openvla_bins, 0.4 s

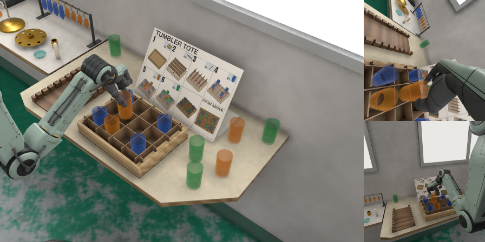R -209 -90 1444, 31 64 70, -6 -72 69, 31, tips 19 21 149, 19 90 150, 8 54 76, -13 52 68. Base. Camera 1160, 3 -70 -72

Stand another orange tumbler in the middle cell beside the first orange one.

127 152 151 128 128 128 35 128 128 128 128 128 128 128 128 128 128 128 128 128 128 128
